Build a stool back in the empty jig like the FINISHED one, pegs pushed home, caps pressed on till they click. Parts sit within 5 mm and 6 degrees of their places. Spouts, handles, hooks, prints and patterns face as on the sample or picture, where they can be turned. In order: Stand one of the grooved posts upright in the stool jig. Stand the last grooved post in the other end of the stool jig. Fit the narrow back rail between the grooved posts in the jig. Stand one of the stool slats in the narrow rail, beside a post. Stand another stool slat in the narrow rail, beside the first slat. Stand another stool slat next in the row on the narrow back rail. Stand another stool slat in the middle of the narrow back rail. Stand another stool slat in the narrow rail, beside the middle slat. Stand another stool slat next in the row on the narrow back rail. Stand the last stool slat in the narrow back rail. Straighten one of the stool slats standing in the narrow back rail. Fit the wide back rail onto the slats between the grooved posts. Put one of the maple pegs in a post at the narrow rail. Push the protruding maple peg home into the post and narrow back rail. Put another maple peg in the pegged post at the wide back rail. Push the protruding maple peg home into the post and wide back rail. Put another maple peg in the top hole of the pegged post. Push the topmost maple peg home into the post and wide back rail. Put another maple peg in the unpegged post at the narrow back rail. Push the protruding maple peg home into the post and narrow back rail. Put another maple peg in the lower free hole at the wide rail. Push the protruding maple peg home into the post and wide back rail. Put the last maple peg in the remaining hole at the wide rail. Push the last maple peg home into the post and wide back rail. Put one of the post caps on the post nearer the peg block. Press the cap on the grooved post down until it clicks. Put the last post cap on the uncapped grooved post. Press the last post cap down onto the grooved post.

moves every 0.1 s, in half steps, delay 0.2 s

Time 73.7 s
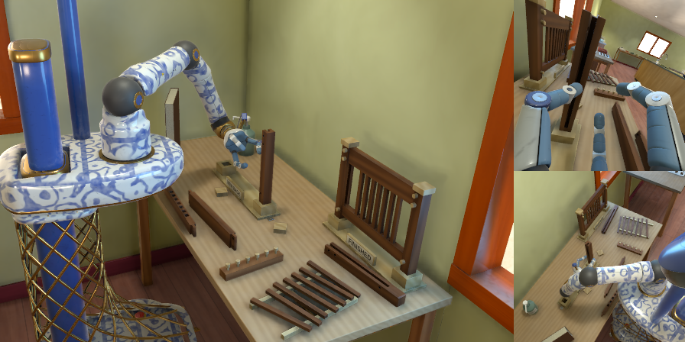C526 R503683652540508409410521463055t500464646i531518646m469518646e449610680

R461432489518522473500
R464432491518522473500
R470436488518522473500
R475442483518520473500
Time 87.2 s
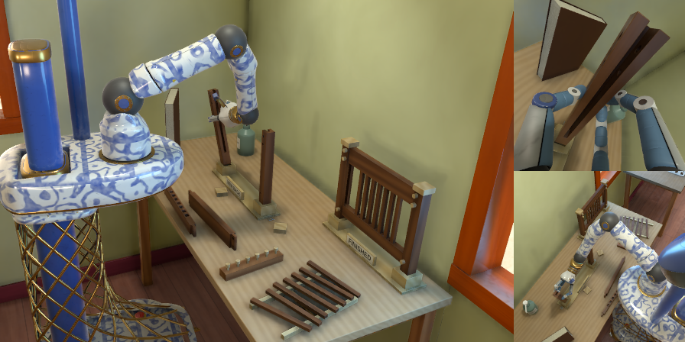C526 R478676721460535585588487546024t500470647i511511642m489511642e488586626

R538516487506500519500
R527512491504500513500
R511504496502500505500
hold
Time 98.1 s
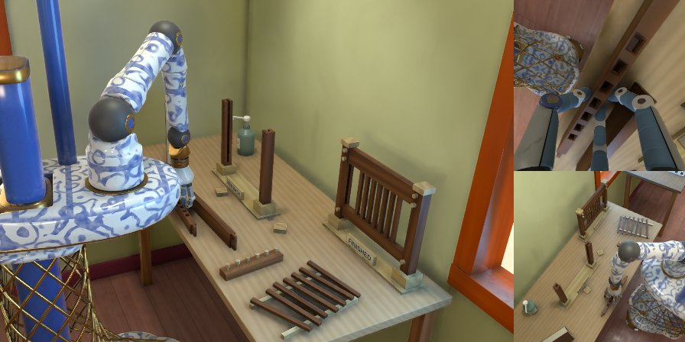C526 R448728643501600501591499541021t500478646i514510645m486510645e442585631

Rt500525487i491485492m510485492
Ri492484492m508484492
Rt500524488m508483492
Rt500523488i493483492m507483492
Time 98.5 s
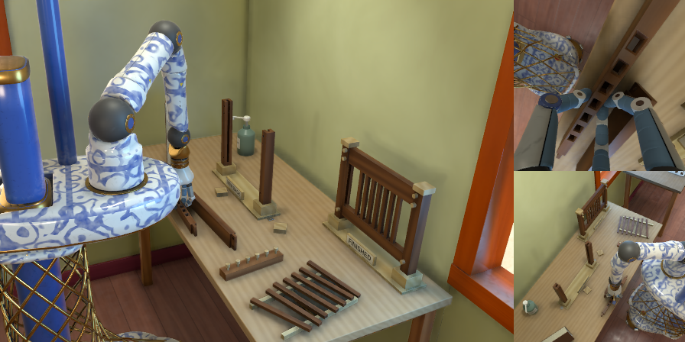C526 R448728643501600501591499541012t500479645i506509641m494509641e442585631

R500496500
R500486500t500524487i494483492m506482492
R500470500
R505454503t500525487i495482493m504482492
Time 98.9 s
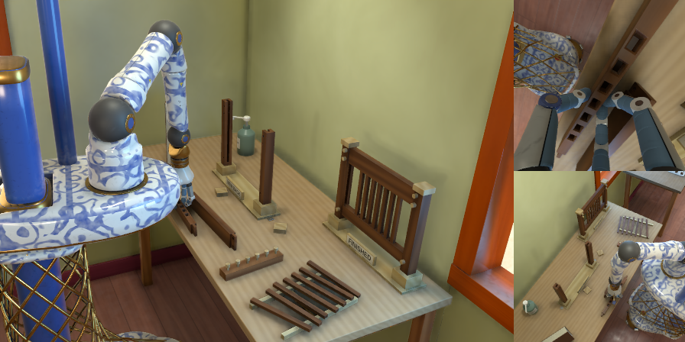C526 R448728643501600501591499541012t500479646i506508642m494508642e442585631

R511440505
R520426514499498502500i496482493m503482493
R530412524
R539408529t500524488i485487488m515487488
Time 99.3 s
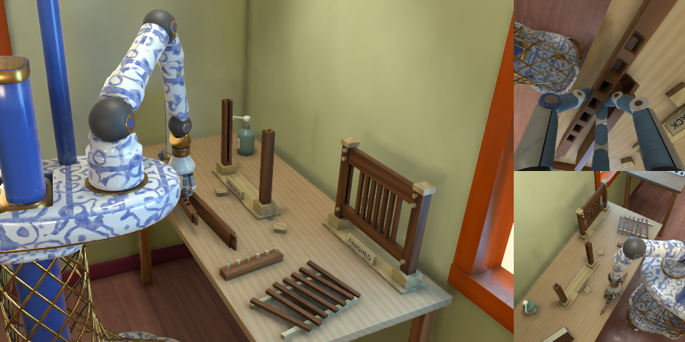C526 R450717644500600501591499541012t500478646i506508642m494508642e439577627

R541410529502498501500
R542412532
R546414534499498502500
R549416536
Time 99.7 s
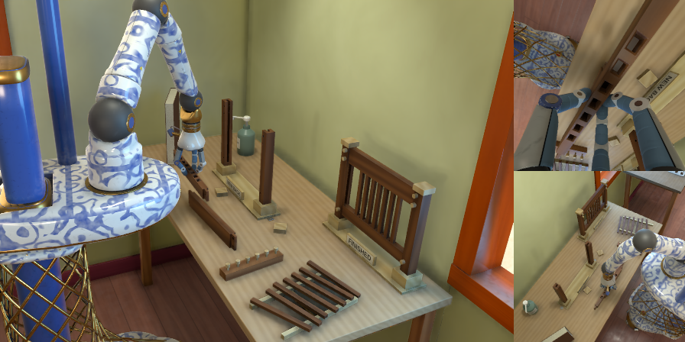C526 R458697650499600502590500543012t500479646i506509642m494509642e434564618

R553418537
R552420539501498503500
R554422540
R556424541
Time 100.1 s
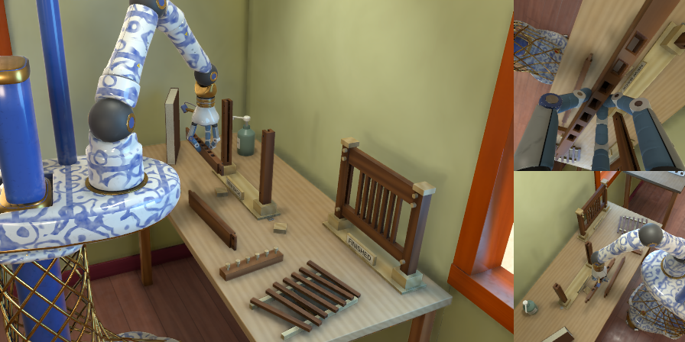C526 R469678658498600501590501544012t500479646i506509642m494509642e434559612

R557424542500498500500e513508506
R558426545
R559430547501498503500
R564436547501498503500
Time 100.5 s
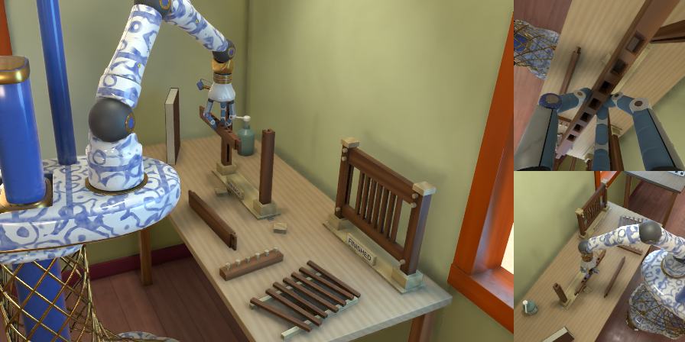C526 R482661667497600502589502545012t500479646i506509642m494509642e437559611

R567444549502498501500
R565460548502498501500
R556478544502498501500
R537500529
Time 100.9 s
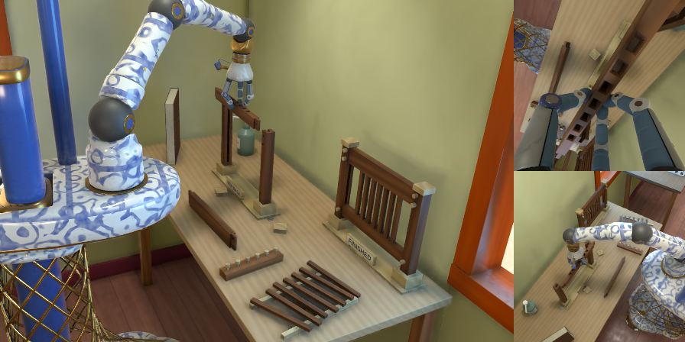C526 R496648677495600502589503546012t500479646i506509642m494509642e445566616

R515512514
R504510504
hold
hold
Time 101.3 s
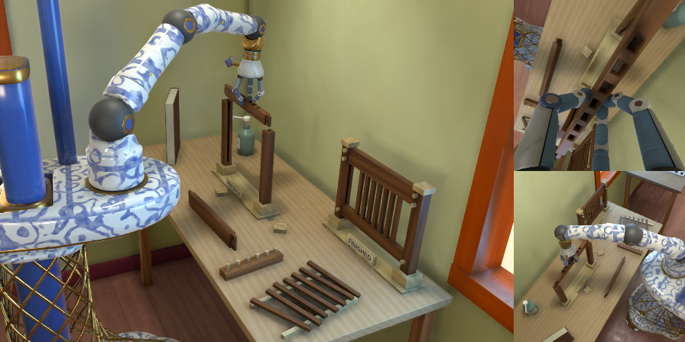C526 R502648683495600502588504547012t500479646i506509642m494509642e453575620

hold
hold
R500502500
R501504498500502500500
hold
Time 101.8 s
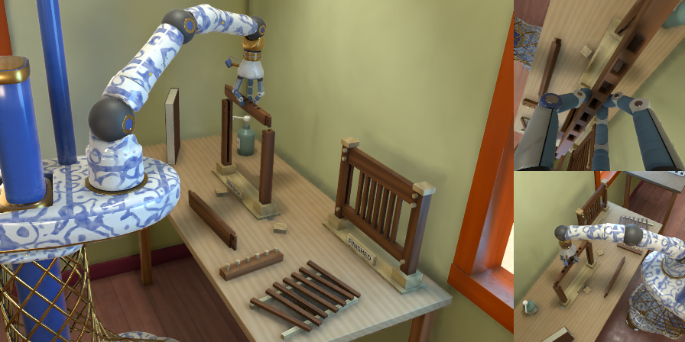C526 R503648683495600502588503547012t500479646i506509642m494509642e453576620

R500502500500502500500
R500502500500502500500
R500504500500502500500
R500506500500502500500
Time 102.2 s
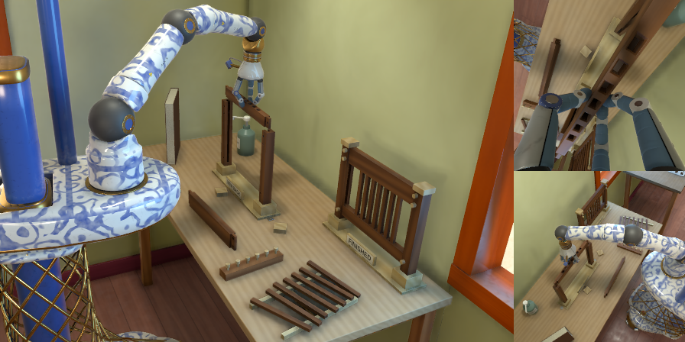C526 R503649683495600502589503546012t500479646i506509642m494509642e453576620

R500510500
R500512500
R501510498
R503506495
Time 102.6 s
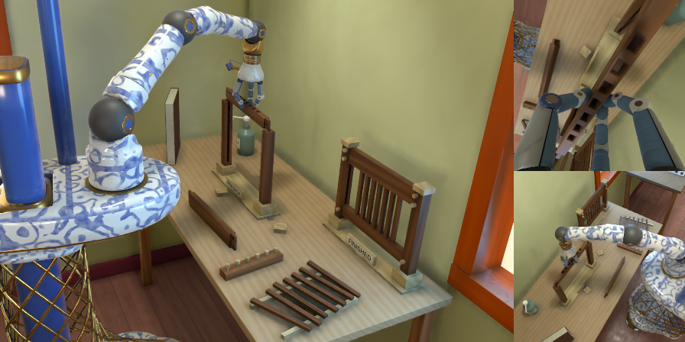C526 R503651683495600502589503545012t500479646i506509642m494509642e453576621

R504502493
R501500494
hold
hold
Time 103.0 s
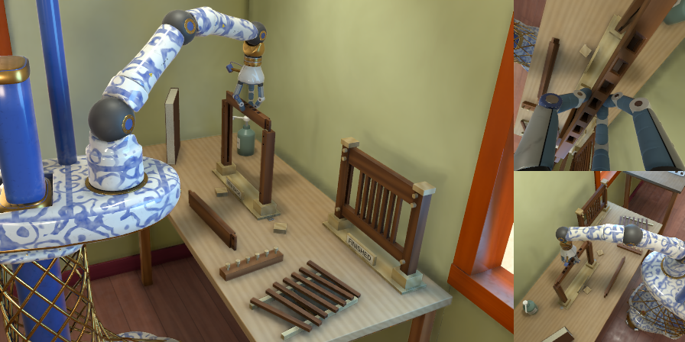C526 R503652682495600502589503545012t500479646i506509642m494509642e453576620

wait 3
R499500502500502500500
hold
R499502502
R500504500i486486487
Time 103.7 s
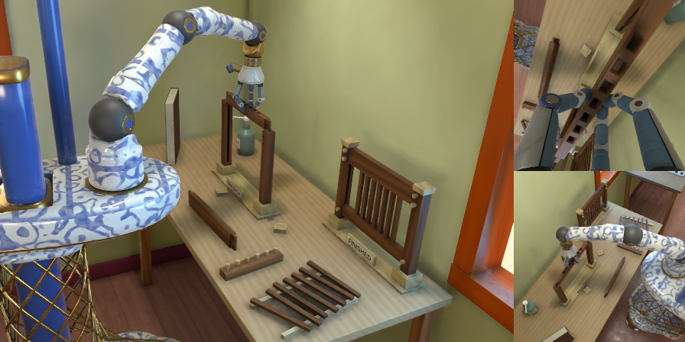C526 R503653682495600502590503544012t500479646i506509642m494509642e453576620

R500504500
R500502500
hold
hold
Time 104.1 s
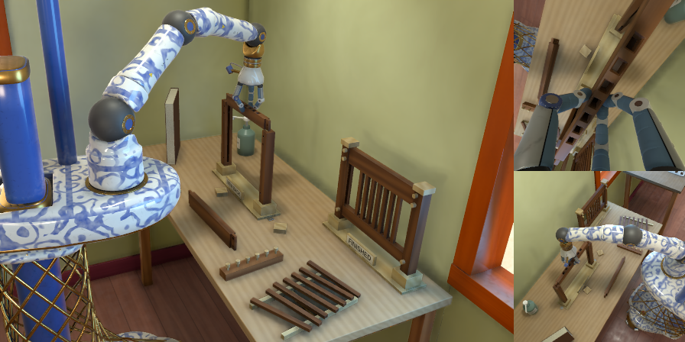C526 R503654682495600502590503544012t500479646i506509642m495509642e453576621

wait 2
R499498502
hold
R499502502
hold
R498504499
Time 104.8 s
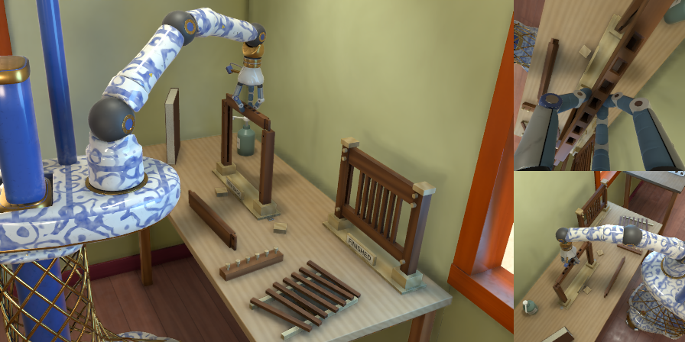C526 R503654682495600502590503544012t500479646i506509642m495509642e453577621

R498504499
R500502500
hold
R500498500500502500500
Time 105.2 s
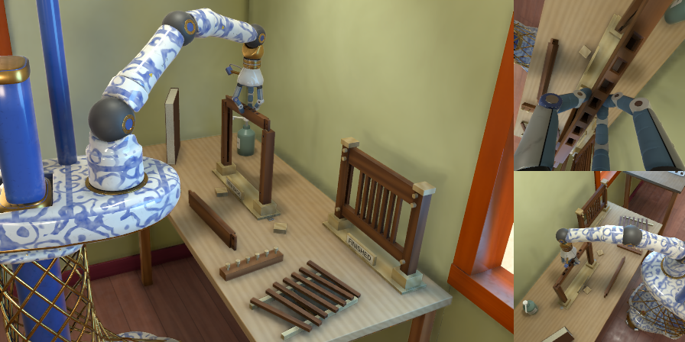C526 R503655682495600502590503544012t500479646i505509642m495509642e453577621

hold
hold
hold
R501508498501500503500
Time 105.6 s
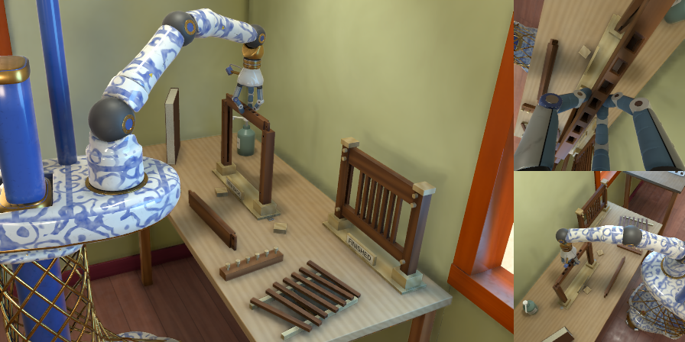C526 R503655683495600502590503543012t500479646i505509642m495509642e453577621

R502518496
R502532496
R498546499
R500558500
